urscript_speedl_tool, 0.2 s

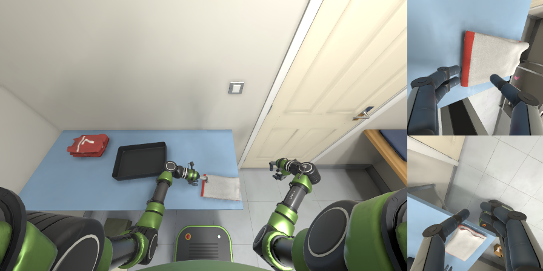R 414 838 338, -5 99 13, 50 14 -86, 19, tips 0 -19 145, 12 17 146, -12 17 147. L -15 913 306, 48 88 -3, 87 -48 -6, 54, tips 0 36 145, 12 -35 147, -12 -35 146. Base. Head 0 54. Camera 1820, 0 81 59, 100 0 0

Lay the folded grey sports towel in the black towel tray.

speedl(in_tool([0.000, 0.000, 0.000, 0.00, 0.00, 0.00]), a=5) # right
rq_move(218) # right
set_thumb([0.000, 0.000, 0.000]) # right
set_index([0.000, 0.000, 0.000]) # right
set_middle([0.000, 0.000, 0.000]) # right
speedl(in_tool([0.000, -0.071, -0.010, -0.16, 0.00, 0.00]), a=5) # left
rq_move(147) # left
set_thumb([0.000, 0.000, 0.000]) # left
set_index([0.000, 0.000, 0.000]) # left
set_middle([0.000, 0.000, 0.000]) # left
set_base([0.000, 0.000, 0.00])
set_head([0.00, 0.00])
